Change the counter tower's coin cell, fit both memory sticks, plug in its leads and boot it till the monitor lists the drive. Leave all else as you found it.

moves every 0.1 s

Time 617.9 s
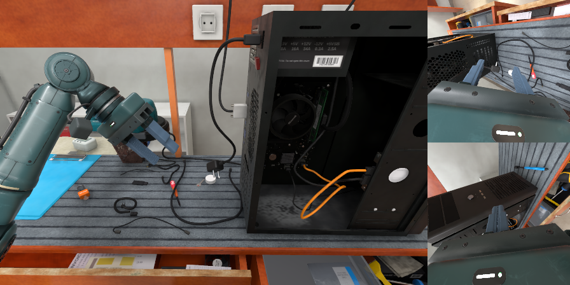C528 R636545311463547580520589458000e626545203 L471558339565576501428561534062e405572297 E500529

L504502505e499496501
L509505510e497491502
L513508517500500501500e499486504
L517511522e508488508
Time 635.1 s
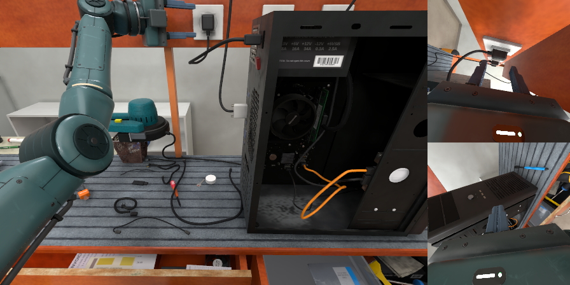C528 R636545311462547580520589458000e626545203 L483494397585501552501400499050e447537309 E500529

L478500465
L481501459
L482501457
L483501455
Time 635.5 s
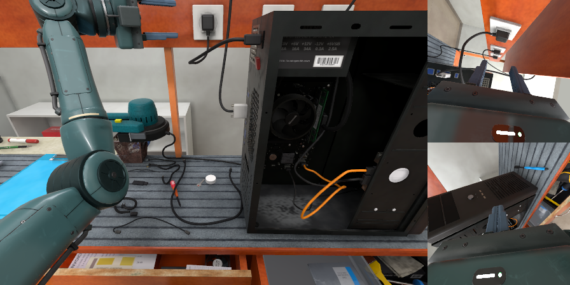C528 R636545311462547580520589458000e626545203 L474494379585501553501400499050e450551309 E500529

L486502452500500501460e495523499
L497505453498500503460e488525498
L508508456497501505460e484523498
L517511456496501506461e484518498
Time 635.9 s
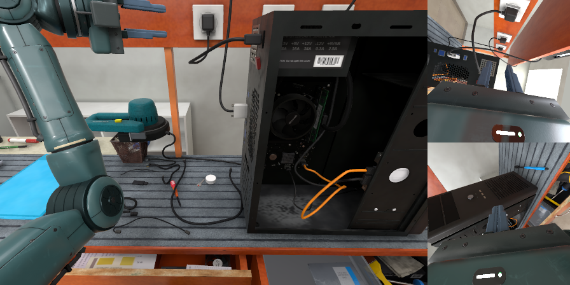C528 R636544311462547580520589458000e626545203 L474497359584507553506400502025e446562308 E500529

L521512454495501507500e483517497
L522512454496501507500e477512498
L521513457496501506500e472507498
L524514461495501506500e469503498
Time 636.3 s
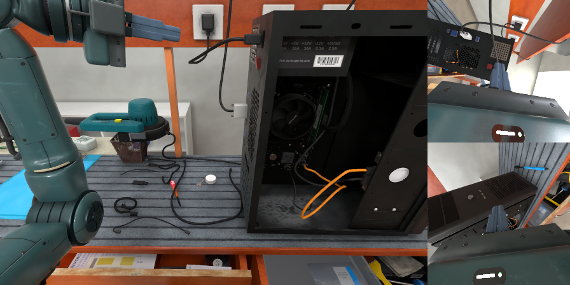C528 R636545311462547580520589458000e626546203 L483503340583518553516402508000e437568307 E500529

L528515468496501506500e479499499
L534518483497501504500
L538519500
L536517508
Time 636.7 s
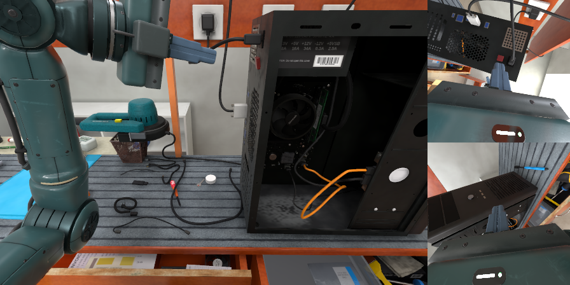C528 R636545311463547580520589458000e626545203 L498510334582524551521403512000e435570306 E500529

L527513508
L514507504
L504502501
hold
L500500500
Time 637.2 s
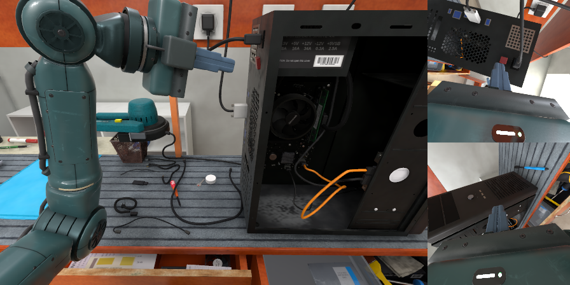C528 R636544311463547580520589458000e626545203 L503513336583524551521403512000e438572306 E500529

hold
L501500502
L501500504
L501500506
L502500506
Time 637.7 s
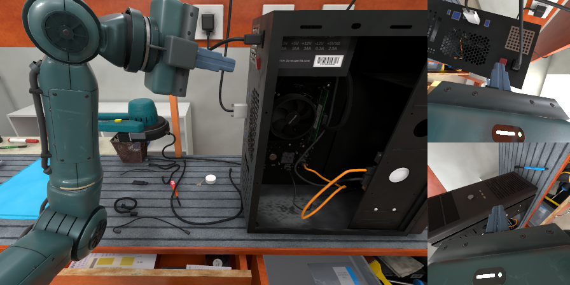C528 R636544311463547580520589458000e626545203 L504513337583524551521403512000e438572306 E500529

L503500505
L503499505
L503499505
L503500504
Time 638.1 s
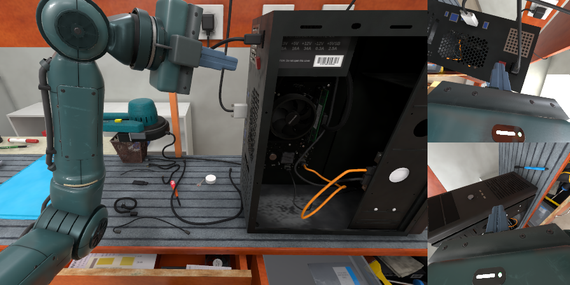C528 R636544311463547580520589458000e626545203 L505513340583524551521403512000e438572306 E500529

L503500504
L504500504
L504500504
L504500504
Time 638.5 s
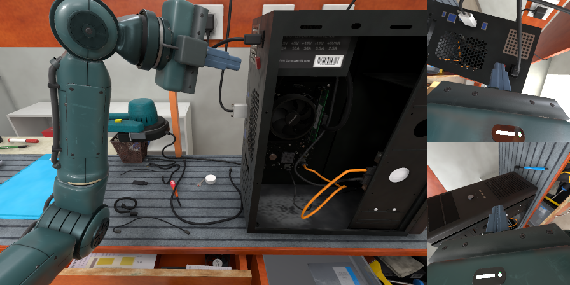C528 R636544311463547580520589458000e626545203 L507513341583524551521403512000e439571306 E500529

L504499504
L504499504
L505500503
L505501503
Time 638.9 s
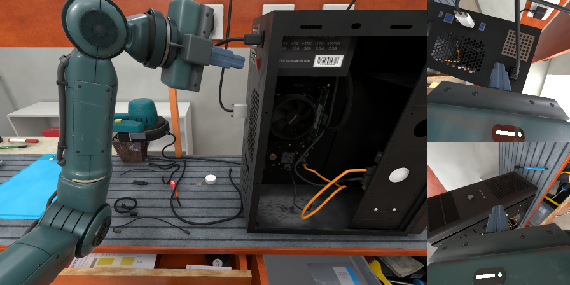C528 R636544311463547580520589458000e626545203 L509512343583524551521403512000e440571306 E500529

L505500502
L505500501
L506500501
L505500501
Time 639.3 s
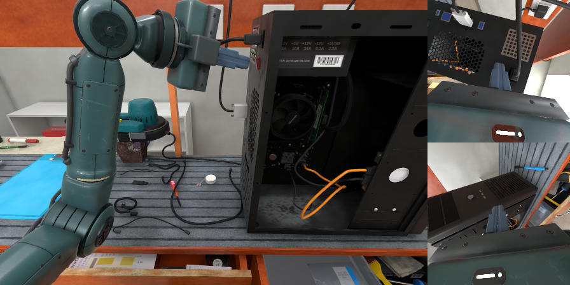C528 R636544311463547580520589458000e626545203 L511513344583524551521403512000e441570306 E500529

L505500501
L504500501e505499500
L504500500e505499500
L505500500e504499500
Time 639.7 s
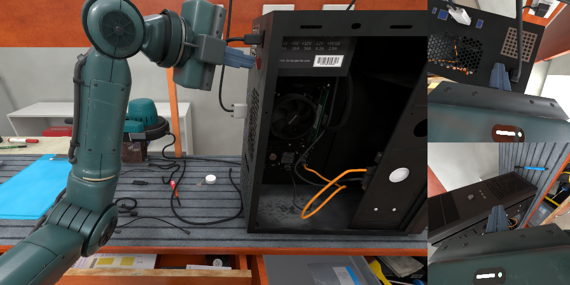C528 R636544311463547580520589458000e626545203 L513512344583524551521403512000e443570306 E500529

L505500499e503499500
L499500500
hold
hold
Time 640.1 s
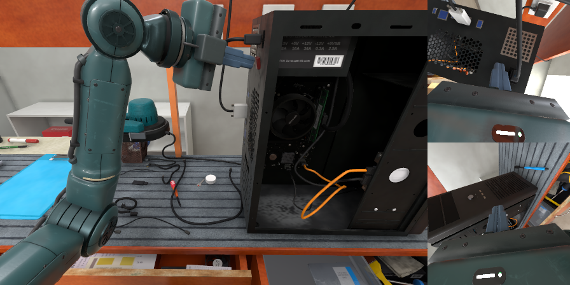C528 R636545311462547580520589458000e626545203 L513512344583524551521403512000e443570306 E500529

hold
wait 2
L503500499
L505500499
L506500499
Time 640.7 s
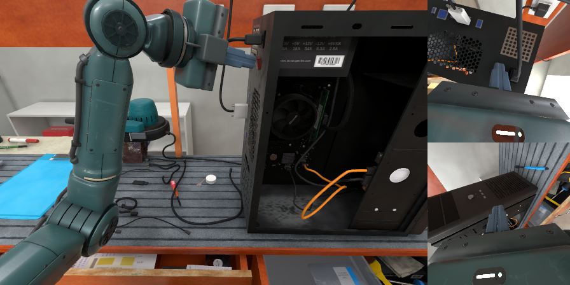C528 R636544311463547580520588458000e626545203 L514512344582523552520403512000e444570306 E500529

L507501499
L507501499
hold
hold
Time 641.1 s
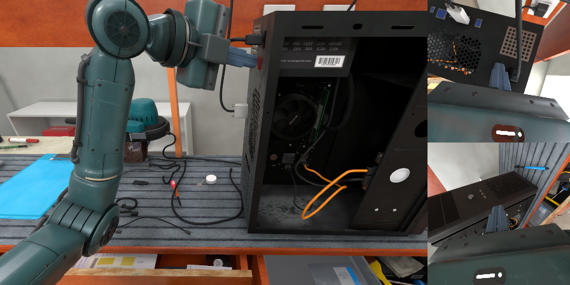C528 R636544311463547580520588458000e626545203 L514512344582523552520403512000e444570306 E500529

hold
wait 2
L507502499
L508502499
L509502499
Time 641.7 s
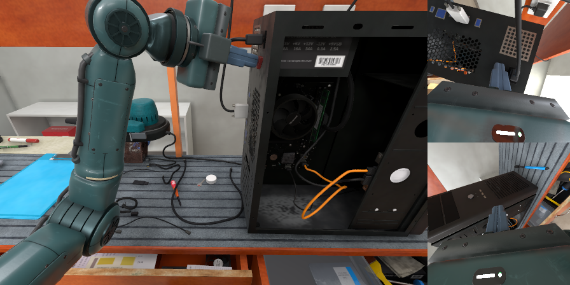C528 R636544311463547580520588458000e626545203 L514512344582523552520403512000e444570306 E500529

hold
hold
R500500509 L501503499
R497498520501499501500 L492503497
R493495532 L476504495
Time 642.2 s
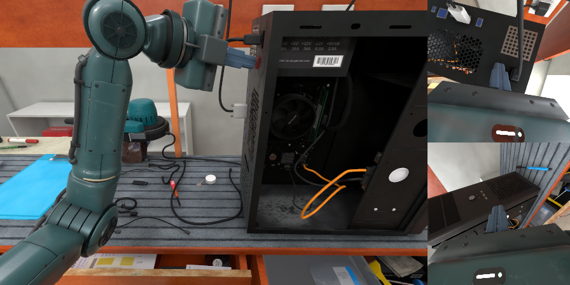C528 R635544315462546580520589459000e627545207 L512513343583524551521403511000e442570306 E500529

R490491540501498501500 L461504494
R488490544502498501500 L454506491e476512495
R489492543502499501500 L455508489e477514493
R492494534502499501500 L466507491
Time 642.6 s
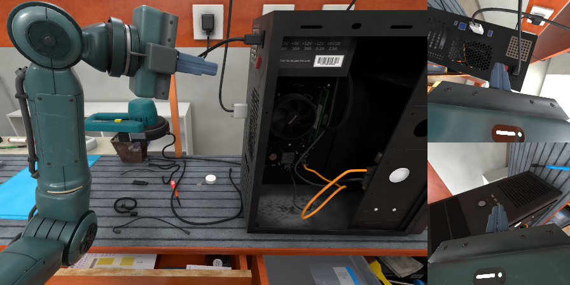C528 R631540333459544580519590461000e631545223 L494515339583523551520403511000e432575304 E500529

R494495524 L477504494
R498497512 L489502497
hold
hold
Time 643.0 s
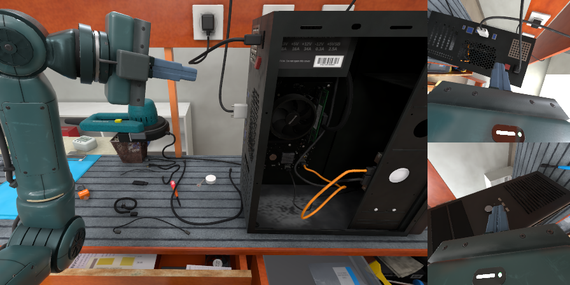C528 R629539339458543580519591462000e631545229 L488517338583524551521403512000e428577303 E500529

hold
hold
hold
R500500502
R499500504
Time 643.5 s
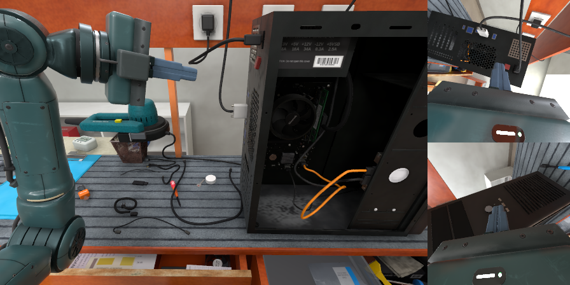C528 R629539340458542580519591462000e631545229 L488517338583524551521403512000e428577303 E500529

R499500505
R500500505
R499500506
R498499506
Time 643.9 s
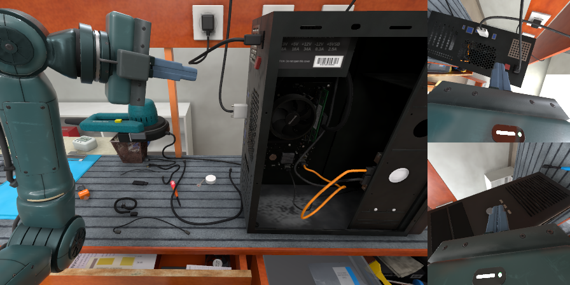C528 R629539342458543580519591462000e631545232 L488517338583524551521403512000e428577303 E500529

R499499506
R499499505
R499500505
R498500505
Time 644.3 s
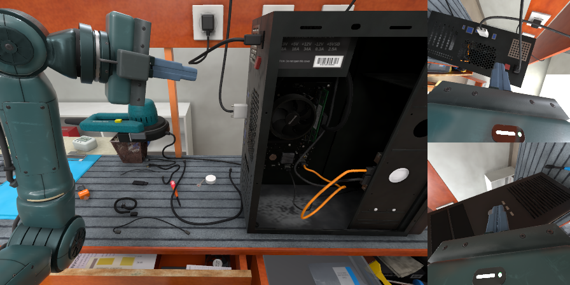C528 R628539345458542580519591462000e631545234 L488517338583524551521403512000e428577303 E500529

R498499505
R498499505
R498499505
R497500505
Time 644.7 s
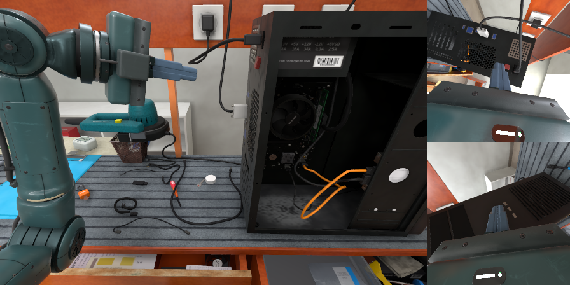C528 R627538347458542580519591462000e631545236 L488517338583524551521403512000e428577303 E500529

R497500505
R497499505
R497499505
R496500504
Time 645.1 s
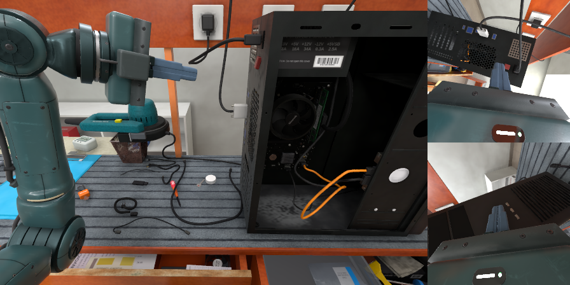C528 R626538349458542580519591462000e631545238 L488517338583524551521403512000e428577303 E500529

R496500504
R495500503
R495499502
R495500500
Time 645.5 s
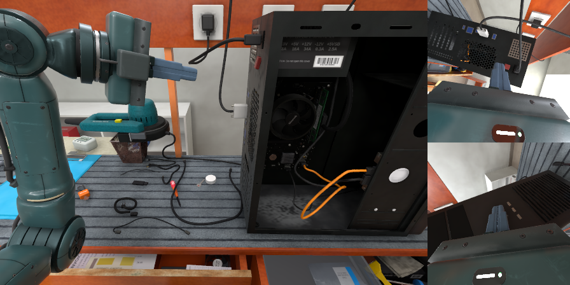C528 R624538350458542580519591462000e631545239 L488517338583524551521403512000e428577303 E500529

R495500500
R496500500
R496500500
R495500500
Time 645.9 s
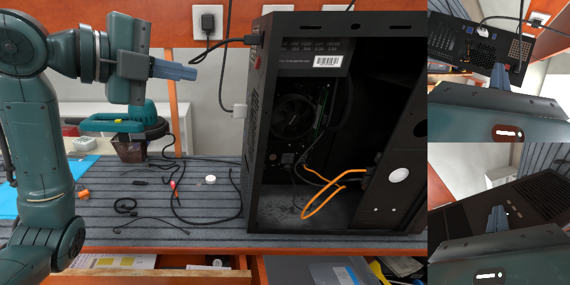C528 R622538350458542580519591462000e631545238 L488517338583524551521403512000e428577303 E500529

R494500500
R493499500500499500500
R500499500500499500500
hold
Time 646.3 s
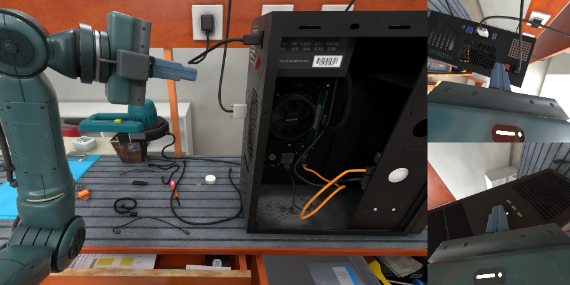C528 R622538350459543580519591462000e631545238 L488517338583524551521403512000e428577303 E500529

R499500501
hold
hold
hold
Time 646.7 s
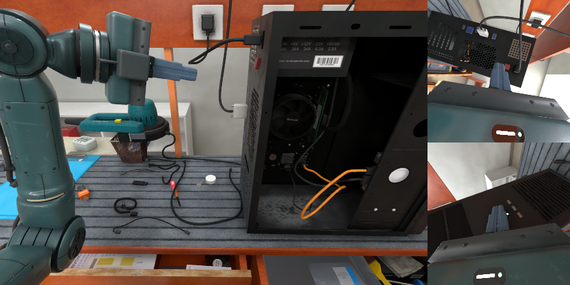C528 R622538350458542580519591462000e631545238 L488517338583524551521403512000e428577303 E500529

R501500500
R504500500
R507500500
R508500500
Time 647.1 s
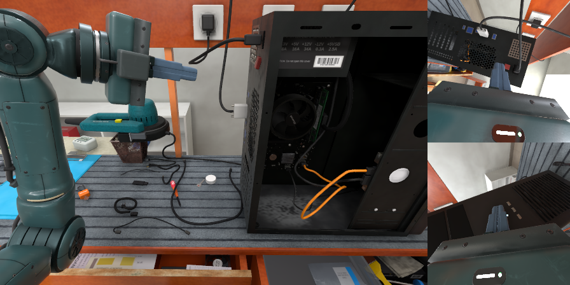C528 R625538350458542580519591462000e631545239 L488517338583524551521403512000e428577303 E500529

R506500500
hold
hold
hold
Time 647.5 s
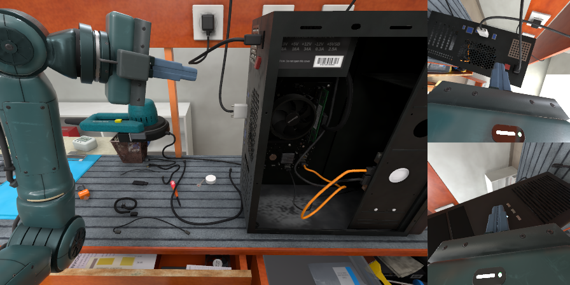C528 R625538350458542580519591462000e631545239 L488517338583524551521403512000e428577303 E500529

hold
hold
hold
hold
